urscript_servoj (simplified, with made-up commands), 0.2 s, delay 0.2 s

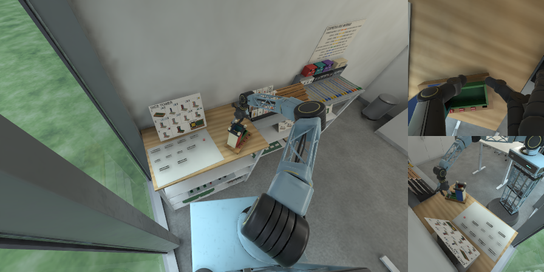R joints 43 88 60 71 106 -59 -102, 860 -163 95, 5 7 -100, 56 -83 -4, 39, tips 0 -32 176, 30 124 157, 0 30 178, -30 121 160. Torso joints 754. Camera 15 196 1078, 60 -6 -80, -10 -100 0
servoj([0.7509, 1.5324, 1.0517, 1.2349, 1.8546, -1.0269, -1.7738])
rq_move(189)
set_thumb([0.000, -0.032, 0.176])
set_index([0.030, 0.124, 0.157])
set_middle([0.000, 0.030, 0.178])
set_ring([-0.030, 0.121, 0.160])
set_torso([0.754])

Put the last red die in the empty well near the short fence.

servoj([0.5997, 1.4945, 0.9764, 1.3183, 1.7991, -0.9944, -1.2765])
set_ring([-0.030, 0.124, 0.157])
